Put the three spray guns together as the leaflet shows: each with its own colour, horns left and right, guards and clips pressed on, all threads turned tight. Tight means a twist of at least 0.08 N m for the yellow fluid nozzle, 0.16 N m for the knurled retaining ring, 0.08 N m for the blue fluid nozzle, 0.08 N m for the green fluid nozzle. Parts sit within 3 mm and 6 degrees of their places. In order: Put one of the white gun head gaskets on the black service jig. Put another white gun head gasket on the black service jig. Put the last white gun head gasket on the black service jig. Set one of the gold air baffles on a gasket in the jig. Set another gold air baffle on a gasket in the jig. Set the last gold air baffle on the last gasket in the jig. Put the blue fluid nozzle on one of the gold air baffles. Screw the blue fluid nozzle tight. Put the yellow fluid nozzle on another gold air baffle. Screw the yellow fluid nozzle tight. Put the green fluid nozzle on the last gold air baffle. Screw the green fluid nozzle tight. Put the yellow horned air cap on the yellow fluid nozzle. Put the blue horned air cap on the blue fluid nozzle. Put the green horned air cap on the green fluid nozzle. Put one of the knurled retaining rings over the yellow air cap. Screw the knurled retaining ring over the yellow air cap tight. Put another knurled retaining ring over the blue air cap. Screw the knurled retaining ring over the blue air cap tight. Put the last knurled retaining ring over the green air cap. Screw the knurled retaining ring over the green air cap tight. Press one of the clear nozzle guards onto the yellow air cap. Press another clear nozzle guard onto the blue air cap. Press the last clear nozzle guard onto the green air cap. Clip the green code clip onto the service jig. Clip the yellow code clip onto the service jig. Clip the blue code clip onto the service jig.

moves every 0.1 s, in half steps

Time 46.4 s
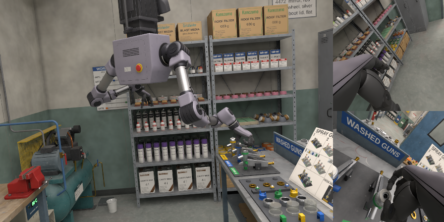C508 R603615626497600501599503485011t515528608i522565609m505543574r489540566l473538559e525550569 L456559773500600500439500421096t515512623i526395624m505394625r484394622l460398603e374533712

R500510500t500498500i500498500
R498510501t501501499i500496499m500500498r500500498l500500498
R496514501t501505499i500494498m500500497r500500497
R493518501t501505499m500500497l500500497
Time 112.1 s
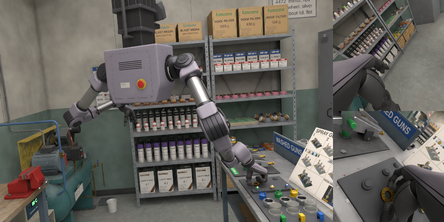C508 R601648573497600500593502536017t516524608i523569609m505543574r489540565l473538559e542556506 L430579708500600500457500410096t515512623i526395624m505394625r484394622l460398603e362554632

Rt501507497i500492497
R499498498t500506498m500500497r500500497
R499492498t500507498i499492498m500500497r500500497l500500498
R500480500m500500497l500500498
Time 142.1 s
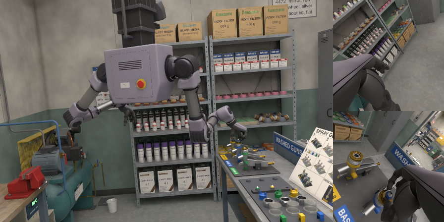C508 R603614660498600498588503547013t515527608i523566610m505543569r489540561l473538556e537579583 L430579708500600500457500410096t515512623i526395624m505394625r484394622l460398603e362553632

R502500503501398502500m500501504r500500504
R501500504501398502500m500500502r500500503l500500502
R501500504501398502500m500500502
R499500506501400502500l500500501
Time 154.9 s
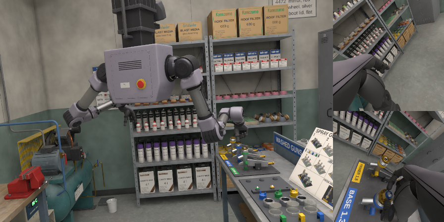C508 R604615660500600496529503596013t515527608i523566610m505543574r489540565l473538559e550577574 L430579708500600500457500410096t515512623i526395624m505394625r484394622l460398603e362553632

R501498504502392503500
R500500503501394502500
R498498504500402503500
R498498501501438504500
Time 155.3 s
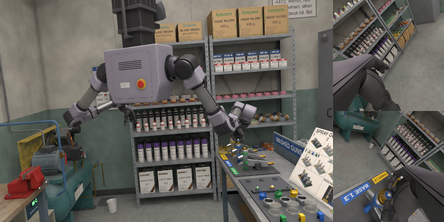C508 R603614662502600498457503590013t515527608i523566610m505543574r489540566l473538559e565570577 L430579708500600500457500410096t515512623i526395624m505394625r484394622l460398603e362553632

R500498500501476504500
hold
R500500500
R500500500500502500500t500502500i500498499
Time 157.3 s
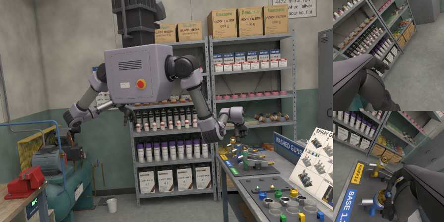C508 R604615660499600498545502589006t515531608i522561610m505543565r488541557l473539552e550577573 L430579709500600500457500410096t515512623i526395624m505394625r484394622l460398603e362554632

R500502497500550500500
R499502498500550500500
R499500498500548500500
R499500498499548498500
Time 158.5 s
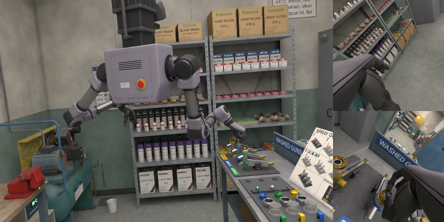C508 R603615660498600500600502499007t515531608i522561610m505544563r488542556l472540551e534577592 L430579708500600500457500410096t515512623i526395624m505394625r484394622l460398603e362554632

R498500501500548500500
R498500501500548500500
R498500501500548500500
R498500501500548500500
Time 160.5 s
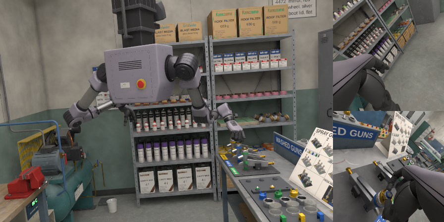C508 R602614660499600502544502410008t514530608i522563610m505544563r488542556l472539551e545561617 L430579709500600500457500410096t515512623i526395624m505394625r484394622l460398603e362553632

R502500499500424500500t500498500i500501500
R502502496500408500500t500496500i500503500
R503500498502404499500t500497500
R504500499502404499500i500502499
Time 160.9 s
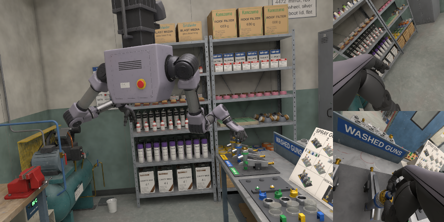C508 R602614660497600501591503459013t514527608i523566610m505544563r488542556l472539551e536571604 L430579708500600500457500410096t515512623i526395624m505394625r484394622l460398603e362553632

R504500499500404500500m500500504r500499503l500499503
R504500499500404500500t501500500m500500506r500498506l500499504
R504500499502402499500m500500507r500498506l500499505
R503502500502402499500m500500506r500499506l500499505
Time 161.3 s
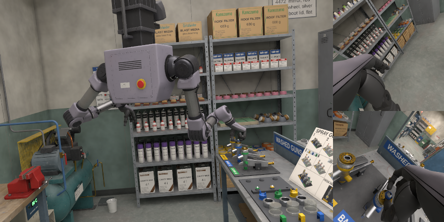C508 R603614660498600499595502530013t515527608i523566609m505544570r489540562l473538555e535578588 L430579708500600500457500410096t515512623i526395624m505394625r484394622l460398603e362553632

R503500500500402500500m500500505l500499504
R502500503501404502500r500500503l500500503
R502500503501410502500
R501500502501444502500m500500501
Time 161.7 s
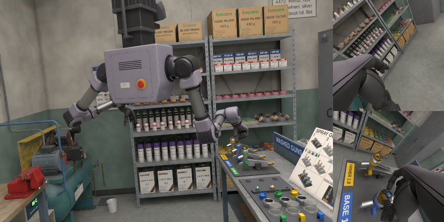C508 R604614660500600497556502583013t515527608i523566609m505544574r489540566l473538559e544579576 L430579708500600500457500410096t515512623i526395624m505394625r484394622l460398603e362553632

R501498502501480502500
R498500501
hold
Rt501501500i500499500
R500502500501502502500t501505500i500495500
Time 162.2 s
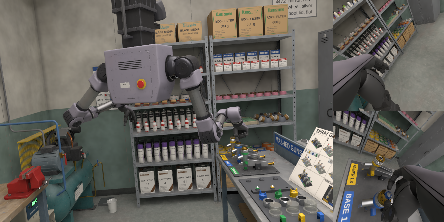C508 R604614660499600498552502585013t515527608i523566609m505544574r489540566l473538559e547578574 L430579708500600500457500410096t515512623i526395624m505394625r484394622l460398603e362553632

R500504500501504502500
R500502500500504500500i500495500
R500500500500504500500t500497500i500498500
R500500500500504500500t500503499i499496498m500500499r500500499
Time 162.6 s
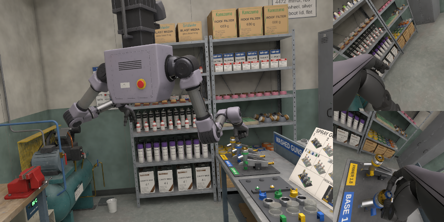C508 R604614660499600498555502584008t516530608i522562610m505544574r489540566l473538559e546578574 L430579708500600500457500410096t515512623i526395624m505394625r484394622l460398603e362554632

R500502500500508500500t501509496i499491495m500500497r500500497l500500497
R499502498500522500500
R499500498500538500500t501504498i500495497m500500497r500500497
R499500498498546501500t501504498i499494497m500500497r500500497l500500498
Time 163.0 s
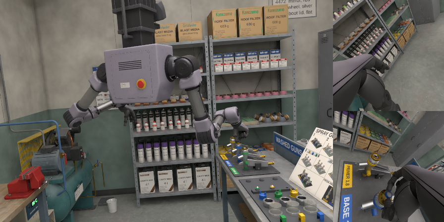C508 R604615660498600499568502574007t515531608i522561609m505544571r489540563l473538556e543579577 L430579708500600500457500410096t515512623i526395624m505394625r484394622l460398603e362554632

R499500498498548501500t502506497i500493496m500500497l500500498
R499500498499548498500t502505498i500494497m500500497r500500497l500500498
R499500498499548498500t502504499m500500497r500501497l500501498
R499500498500548500500t502505498m500500497l500501498
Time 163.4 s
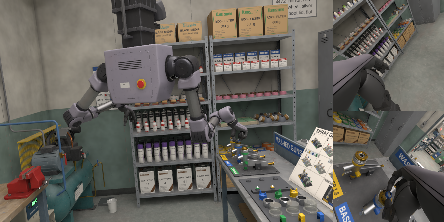C508 R603615660498600499590502544007t514530607i522561609m505544567r489540559l473538554e537579583 L430579708500600500457500410096t515512623i526395624m505394625r484394622l460398603e362554632

R499500498500548500500t502504499m500500497r500501498l500501498
R499500498500548500500t502505498m500500497r500501498l500501498
R499500498500546500500t503504498m500501498
R497500500499534498500t503506498i499493497m500501498r500501499l500501499
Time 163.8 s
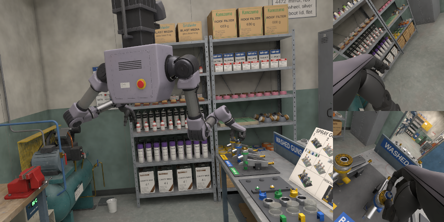C508 R603615660498600500599502511007t514530608i522561609m505544564r488542556l472539552e534577590 L430579709500600500457500410096t515512623i526395624m505394625r484394622l460398603e362554632

R499500498497522500500t503508497i499492496r500501499
R499500498498516501500t504509497i499490495
R499500498500516500500t504511496i499489494
R500500500500496500500t505511495i499488493
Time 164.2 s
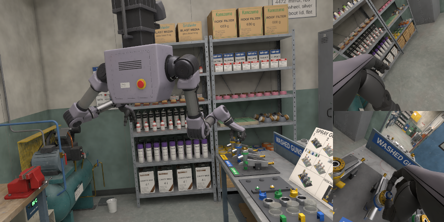C508 R603615660498600500600502496008t513530608i522561610m505545563r488543556l472540551e534576593 L430579709500600500457500410096t515512623i526395624m505394625r484394622l460398603e362554632

hold
hold
R500500500
hold
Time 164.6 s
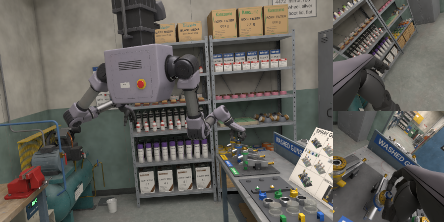C508 R603615660498600500600502501008t514530608i522561609m505545563r488543556l472540551e534577592 L430579708500600500457500410096t515512623i526395624m505394625r484394622l460398603e362554632

R500500500500504500500t504513494i499487492
R499500498500516500500t504515494i499485492
R497500500500524500500
R497500500500528500500
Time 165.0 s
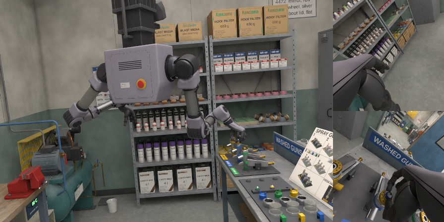C508 R603614660498600500599502489007t513531608i522561610m505545563r488543556l472540551e534576594 L430579708500600500457500410096t515512623i526395624m505394625r484394622l460398603e362554632

R499502498500528500500
R499502498500520500500
R499502498500514500500
R499502498498512501500t507515493
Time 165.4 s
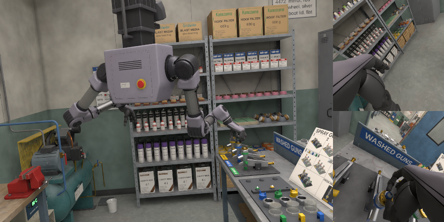C508 R603614660498600501597502476007t512531608i522561610m505545563r488543556l472540551e534575598 L430579709500600500457500410096t515512623i526395624m505394625r484394622l460398603e362554632

R499502498498510501500
R499502498500510500500
R499502498500510500500
R499500498500498500500
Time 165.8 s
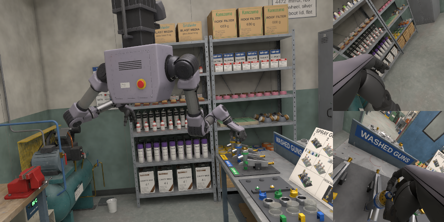C508 R603614660498600501595502470007t512531608i522561610m505545563r488543556l472540551e535574599 L430579709500600500457500410096t515512623i526395624m505394625r484394622l460398603e362554632

hold
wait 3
R500500500t505510496i499490495
R500498500t501502499i500498499
Rt500499500i500501500
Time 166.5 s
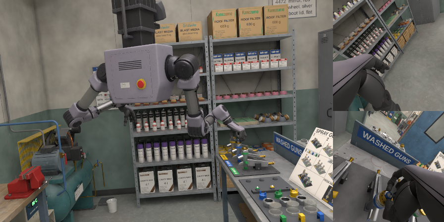C508 R603614660498600501596502473008t513530608i522561610m505545563r488543556l472540551e534574599 L430579708500600500457500410096t515512623i526395624m505394625r484394622l460398603e362554632

hold
R500492500t500498500i500501500
R500484500i500502500
R500476500t500496500i500505500m500500501r500500501
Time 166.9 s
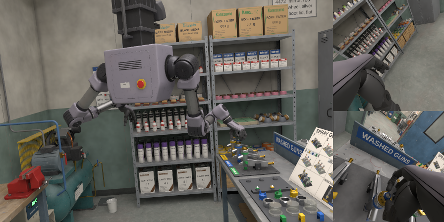C508 R603612660498600501596502472010t513529608i522563610m505545563r488543556l472540551e535574599 L430579708500600500457500410096t515512623i526395624m505394625r484394622l460398603e362553632

R500468500t502493500i501508500m500499505r500498505l500499504
R500460500t502495500m500498507r500497506
R500460500t502497500m500498508r500498507l500499504
R500474500i500501499m500500506r500499505l500499504
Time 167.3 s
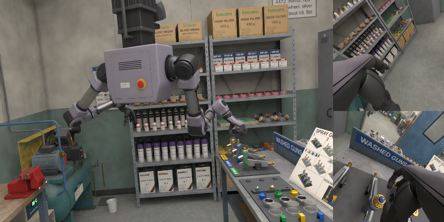C508 R603605660498600501596502472018t515523608i523570610m505543569r489540562l473539555e535573600 L430579708500600500457500410096t515512623i526395624m505394625r484394622l460398603e362553632

Rm500501504r500500504l500499504
Rl500499503
Rm500500502
Rm500500501
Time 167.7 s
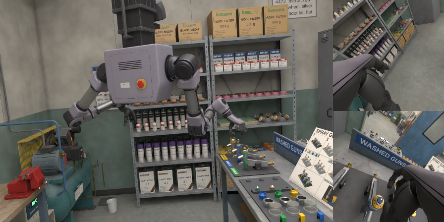C508 R603603660498600501596502472019t515523608i523570609m505543574r489540566l473538559e535573600 L430579708500600500457500410096t515512623i526395624m505394625r484394622l460398603e362553632

B503504497
B509511492
B516518486
B522525480
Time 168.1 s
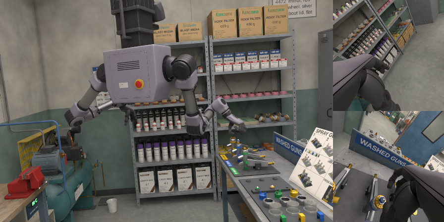C508 R602603662498600501595502469019t515523608i523570609m505543574r489540566l473538559e533573604 L431579716500600500454500411096t515512623i526395624m505394625r484394622l460398603e361554639

B528532475
B533538470
B537542467
B540545464
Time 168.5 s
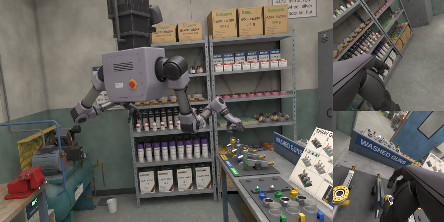C508 R601603670498600501592502461019t515523608i523570609m505543574r489540566l473538559e527573618 L435579740500600500446500416096t515512623i526395624m505394625r484394622l460398603e359554668

B542548461
B544549460
B546550459
B545550460
